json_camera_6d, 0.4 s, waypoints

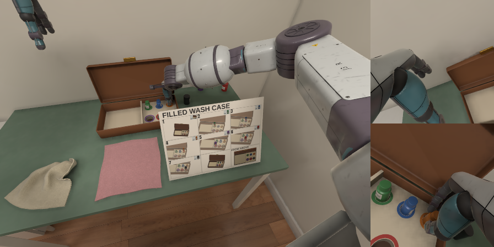R -98 -136 913, 0 66 75, -22 -74 64, 19, tips 21 38 153, 30 77 154, 5 77 155. L -447 -279 491, 0 67 74, 39 68 -62, 119, tips 22 14 152, 30 -130 154, 6 -130 154. Base. Head -23 48. Camera 654, 0 -67 -74
{"right": {"position": [-0.098, -0.136, 0.913], "rotation": [-0.976, 0.160, -0.145, -0.216, -0.737, 0.640], "gripper": 0.019, "thumb": [0.021, 0.038, 0.153], "index": [0.030, 0.077, 0.154], "middle": [0.005, 0.077, 0.155]}, "left": {"position": [-0.447, -0.279, 0.491], "rotation": [0.920, -0.290, 0.262, 0.391, 0.684, -0.616], "gripper": 0.119, "thumb": [0.022, 0.014, 0.152], "index": [0.030, -0.130, 0.154], "middle": [0.006, -0.130, 0.154]}, "base": [0.000, 0.000, 0.000], "head": [-0.402, 0.836]}

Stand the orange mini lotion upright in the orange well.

{"right": {"position": [-0.098, -0.136, 0.913], "rotation": [-0.976, 0.160, -0.145, -0.216, -0.738, 0.639], "gripper": 0.018, "thumb": [0.021, 0.037, 0.153], "index": [0.030, 0.078, 0.154], "middle": [0.006, 0.078, 0.155]}, "left": {"position": [-0.447, -0.279, 0.490], "rotation": [0.920, -0.290, 0.262, 0.391, 0.684, -0.616], "gripper": 0.119, "thumb": [0.022, 0.014, 0.152], "index": [0.030, -0.130, 0.154], "middle": [0.006, -0.130, 0.154]}, "base": [0.000, 0.000, 0.000], "head": [-0.402, 0.836]}
